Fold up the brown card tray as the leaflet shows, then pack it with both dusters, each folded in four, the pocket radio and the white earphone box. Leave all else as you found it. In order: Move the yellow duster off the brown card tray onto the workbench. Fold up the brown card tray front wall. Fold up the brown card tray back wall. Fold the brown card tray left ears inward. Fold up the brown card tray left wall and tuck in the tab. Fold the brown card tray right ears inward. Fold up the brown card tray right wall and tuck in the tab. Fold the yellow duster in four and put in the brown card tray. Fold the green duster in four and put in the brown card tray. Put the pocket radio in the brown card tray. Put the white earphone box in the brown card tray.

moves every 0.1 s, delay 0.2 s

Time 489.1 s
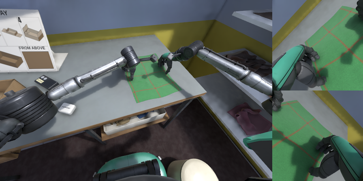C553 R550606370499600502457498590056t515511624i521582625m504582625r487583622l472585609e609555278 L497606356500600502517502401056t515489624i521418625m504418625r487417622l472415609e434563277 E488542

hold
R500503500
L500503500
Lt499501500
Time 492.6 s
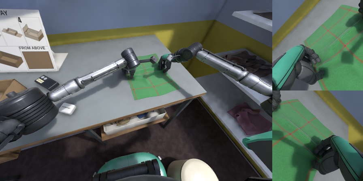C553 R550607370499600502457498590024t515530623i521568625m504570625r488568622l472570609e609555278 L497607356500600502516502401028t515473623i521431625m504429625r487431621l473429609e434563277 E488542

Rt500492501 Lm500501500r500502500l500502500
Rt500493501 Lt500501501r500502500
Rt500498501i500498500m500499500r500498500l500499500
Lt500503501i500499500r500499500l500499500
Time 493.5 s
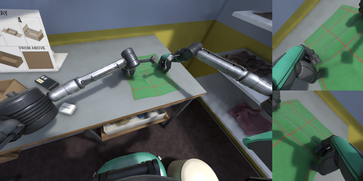C553 R550607370499600502457498590025t515527624i521566625m504568625r488566622l472568609e609555278 L497607356500600502517502401023t515470624i521432625m504432625r487433622l473431609e434563277 E488542

Rt499488503i500507502 Lt499506501
hold
Rt500492502m500501501 Lt499506501
Lt500506501
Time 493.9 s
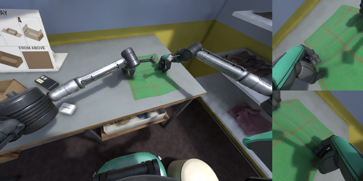C553 R550607370499600502457498590021t515531623i521566625m504567625r488568622l472570609e609555278 L497607356500600502517502401025t515472624i521432625m504433625r487432622l473430609e434563277 E488542

Rt500497501i500499500m500498500r500498500l501498500 Lt500502501i500502500m500501500r500502500l500502500
Rt500502500i500498500m500499500r500494500l501494500 Lt500496500r500506500l500506500
Rt501507498i500496499m500498499 Lt501489498i500506499m500502500
Rt500499501i500499500m500499500r500501500l500501500 L500503500t500501500i500501500m500501500r500499500l499500500
Rt500499501i500499500m500498500r500502500l500502500 Lt500501500i500501500m500502500r500498500l500499500
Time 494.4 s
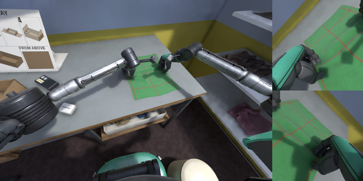C553 R550607370499600502457498590022t515529624i521566625m504567625r488565622l473567609e609555278 L497607356500600502516502401023t515472624i521434625m504433625r487435622l473433609e434563277 E488542

Rt500501500i500499500m500499500r500498500l500498500 Ll500498500
Rt501510497i500494498m500497499r500495500l500495500 Li500499500m500499500r500502500l500501500
Rt500498500i500500501m500499500r500500499l500501500 Lt500497500i500502500m500501500r500505500l500505500
Rt500498501i500500501m500498501r500501500l500501500 Lt501492498i500504499r500505500
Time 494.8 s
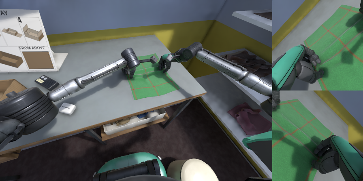C553 R550607370499600502457498590018t515531624i521564625m504565625r488564622l473566609e609555278 L497607356500600502516502401019t515469624i521436625m504435625r487434622l473433609e434563277 E488542

Rt500500501i500501500m500499500r500498500l500498500 Lt501486496i500508498m500504499
Rt501510497i500495498m500497499l500495500 Lt502484495i500508498m500505499r500502500l500502500
Rt501513496i499493497m500496498r500495500l500495500 Lt501491497i500505499m500504499r500502500
Rt500508497i500496499m500498499 Lt500498500i500502500r500502500l500502500
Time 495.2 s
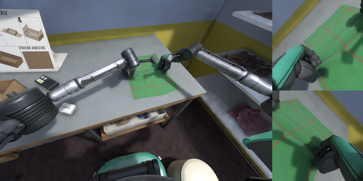C553 R550607370499600502457498590014t515533624i521562625m504563625r488562622l473564609e609555278 L497607356500600502516502401006t516460621i521441624m504437625r487439622l473438609e434563277 E488542

Rt500506498i500497499m500498499 Lr500502500l500502500
Ri500498500m500499500 Lt500500501r500502500l500502500
Rt501506498i500496499m500498500 Lt500497499i500504499m500502500r500502500l500502500
Rt501507498i500495499r500499500 Lt500497499i500503499
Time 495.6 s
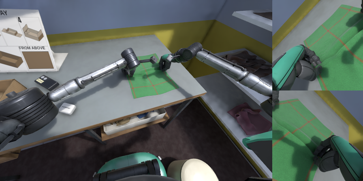C553 R550608370499600502457498590000t516544620i521558624m504559624r488558622l473560609e609555278 L497608356500600502516502401001t516457621i521443624m504440624r487443622l473441609e434563277 E488542

Rt501508498i500494499m500498500l500499500 Lt501492497i500506498m500503500r500502500l500502500
Rt501508497m500498499r500498500l500498500
Rt501509497i499493498m500497500r500498500 Lt501491496i499507498m500503499
Ri499492497m500497499r500498500l500497500 Lt500490496i499508498r500501500l500501500
Rt501510496r500498500 Lm500502499
Rm500497499 Lm500502500r500501500l500501500
Lt501489496i500509497r500501500l500501500
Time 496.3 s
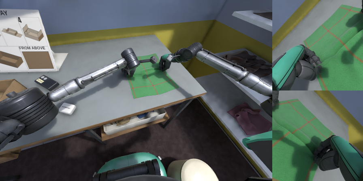C553 R550607370499600502457498590000t516544621i521558624m504557624r488555622l472557609e609555278 L497607356500600502516502401000t516456621i521443625m504444623r487445622l473443609e434563277 E488542

Lr500501500l500501500
Ri500491497 Lm500502500r500501500l500501500
Lt501488495i499510497r500502500l500502500
Rt501510496r500499500
Ri499491497l500499500 Lm501502499
Lt501487495m501502499
Rm500497499 Li500511496r500501500
Rt501511496 Lm500502499
R500501500 L500501500l500501500
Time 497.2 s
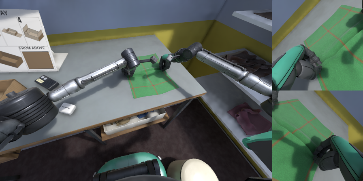C553 R550607370499600502457498590000t516544621i521558625m504556624r488554622l472556609e609555278 L497607356500600502517502401000t516456622i521443625m505445624r487448622l473446609e434563277 E488542

R500499500 L500500500m500503499
R500496500i499490497m501496499r500499500 L500497500
R500494500t501511495l500499500 L500494500
R501492500 L500492500
R501491500t501512495r500499500 L500491500
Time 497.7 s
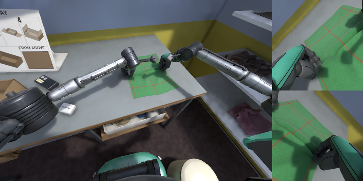C553 R550606370499600502457498590000t516544622i521558625m504556624r488553622l472555609e609555278 L497606356500600502516502401000t516456622i521443625m504446624r487448622l473447609e433563277 E488542

R500489500 L500489499
R499488499 L499488499
R498485499i500489497 L498486499
R498483499i500489496 L498483499500500501500
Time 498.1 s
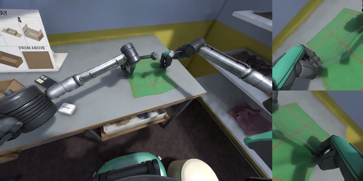C553 R550601370499600502458498591000t516544622i521557625m505556624r488552622l472555609e609554278 L497601356500600502516502401000t516456622i521443625m504446624r487448622l473447609e433561278 E488542

R497481499t501513495m500496499l500499500 L497481499
R497479499501500501500 L496479499501500500500e494489503
R495477498 L495477498501500500500
R495476498501499500500m500496498r500499500l500499500 L495476498501500500500
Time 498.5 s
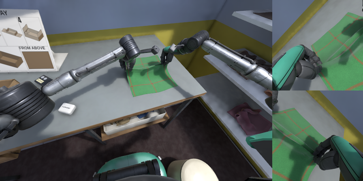C553 R549593370499600502458497591000t516545622i522557625m505555625r488552622l472554609e610552278 L496593355500600503516503401000t516456622i521443625m504446624r487448622l473447609e432558279 E488542

R495475498501499500500t501513494i498489496 L495476497501500500500
R495475498501500501500 L495476498501500501500
R495476498501500501500 L495475498501500501500
R494476499 L494476498501500500500
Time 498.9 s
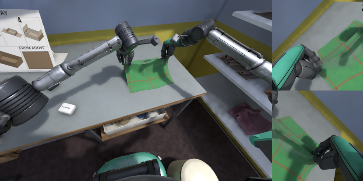C553 R547583369498600504457495590000t515545622i521557625m504555625r488551622l472553609e610550279 L494583355499600504516504401000t516456622i521443625m504446624r487448622l473447609e429554280 E488542

R493477499501500500500 L492477498502500500500
R491477499502500501500 L490477498
R488479499502500501500 L488479499502500501500e490488500
R484481500502500501500 L485481499
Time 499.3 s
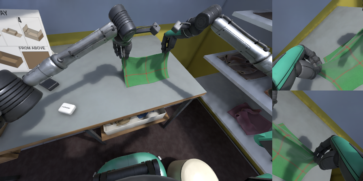C553 R544573369497600506457493590000t515545622i521557625m504555625r488551622l472553609e609548281 L491573354499600507516507402000t516456622i521443625m504446624r487448622l473447609e427551280 E488542

R481484500502500501500 L481484500502500500500
R479485501502500501500 L479486500502500500500
R477486501503500501500e489496512 L477486500503500501500
R476486502503500501500 L476486500503500501500
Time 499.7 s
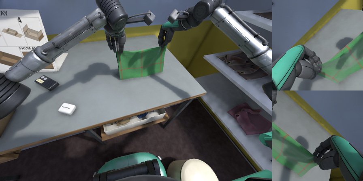C553 R537565369495600509457490590000t515545622i521557625m504555625r488551622l472553609e605548286 L483565354499600510516510402000t516456622i521443625m504446624r487448622l473447609e421548279 E488542

R476487501503500501500 L476487501503500501500
R476487502503500501500 L476487501503500500500
R476488502502500501500 L476488501503500500500
R476489503502500502500 L476490502
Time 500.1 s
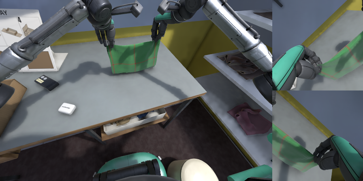C553 R527559371494599513458486589000t515545622i521557625m504555625r488551622l472553609e599546291 L474559355498599514516514402000t516456622i522443625m504446624r487448622l473447609e415547276 E488542

R475492504502500502500 L476492503502500501500
R476495506503500501500 L476495505502500501500e485495492
R476498506 L476498506502500500500
R476500507502500501500 L476500508502500500500
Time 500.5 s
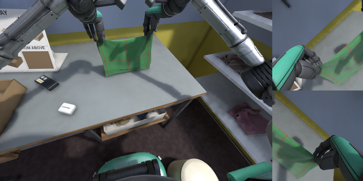C553 R516555373492598516458482589000t515545622i521557625m504555625r488551622l472553609e592546296 L464555356497598517516517403000t516456622i522443625m504446624r487448622l473447609e408546273 E488542

R476501509502500501500 L476502508502500500500
R476502510502500501500 L477502509502500500500
R476502509502500501500 L476502509502500500500
R476502509502500501500 L476503509502500501500
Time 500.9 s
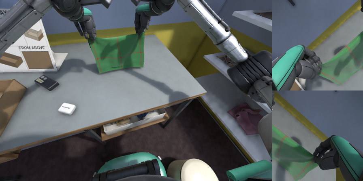C553 R507555377491598518458480589000t515545622i521557625m504555625r488551622l472553609e584546300 L454555360497598520516520403000t516456622i522443625m504446624r487448622l473447609e404546270 E488542

R476502509502500501500 L476503509
R477502509 L477502509502500500500
R479503508502500501500 L479502508
R481502507 L482502507502500500500
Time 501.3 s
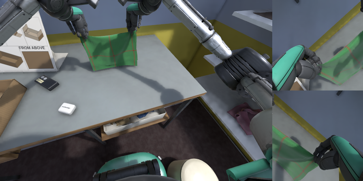C553 R497556381490598520458478588000t515545622i521557625m504555625r488551622l472553609e575546303 L444556364496597522516522404000t516456622i522443625m504446624r487448622l473447609e400547267 E488542

R485502506 L485502506
R488501504e491496502 L488502504
R493501502e495495502 L493501502
R497500501 L497500501
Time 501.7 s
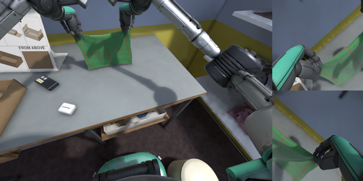C553 R490556383490597521458477588000t515545622i521557625m504555625r488551622l472553609e569546305 L437557367497597523516524404000t516456622i522443625m504446624r487448622l473447609e399547265 E488542

R499501500501500501500
hold
hold
L500501499
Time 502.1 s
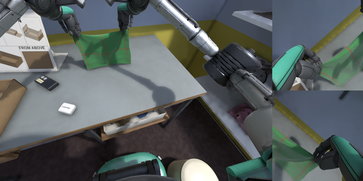C553 R489556384489597522458475588000t515545622i521557625m504555625r488551622l472553609e569545305 L436556367497597524516524404000t516456622i522443625m504446624r487448622l473447609e398547265 E488542

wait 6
R500501500 L500501500
R500502502 L500502501
R499503503 L500503501501500500500
R499504504 L499504501
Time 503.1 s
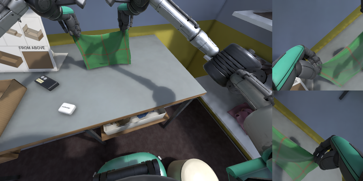C553 R489556384489597522458475588000t515545622i521557625m504555625r488551622l472553609e569545305 L436557367497597524516524404000t516456622i522443625m504446624r487448622l473447609e398547265 E488542

R499505504501500500500 L499506500501500501500
R500506503502500501500 L500507499502500501500
R501508498502500501500 L501508496
R503509493502501501500 L502508492502500500500e493502492
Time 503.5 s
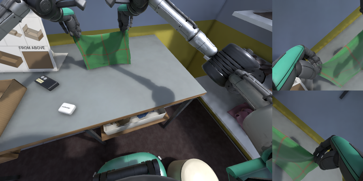C553 R489558386489597523458475587000t515545622i521557625m504555625r488551622l472553609e568546305 L436558368496597525516525405000t516456622i522443625m504446624r487448622l473447609e398548265 E488542

R504509489503500501500 L503509489503500500500
R504510487503500501500 L504510487503500500500
R505511486502500501500 L504512487503500500500
R505512486502500502500 L504512487503500501500
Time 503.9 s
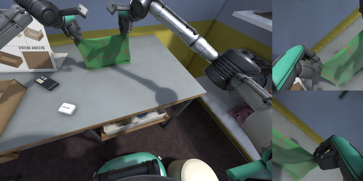C553 R490561383488596526459471586000t515545622i521557625m504555625r488551622l472553609e573550303 L437562365496596529516529406000t516456622i522443625m504446624r487448622l473447609e395551261 E488542

R505513486503500502500 L505513486503500501500
R505514485503500501500 L505514486503500501500
R505515485502500501500 L504515486503500500500
R505515485502500502500 L504515486503500500500
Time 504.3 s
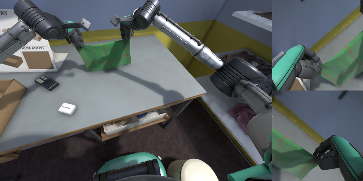C553 R491566377486594530460466585000t515545622i521557625m504555625r488551622l472553609e579554299 L439566359495594533515533407000t516456622i522443625m504446624r487448622l473447609e392554256 E488542

R505515485503500502500 L504515485503500500500
R505515485503500501500 L505515485503500501500
R505515485503500501500 L505515485503500501500
R505515485503500501500 L504515486503500501500
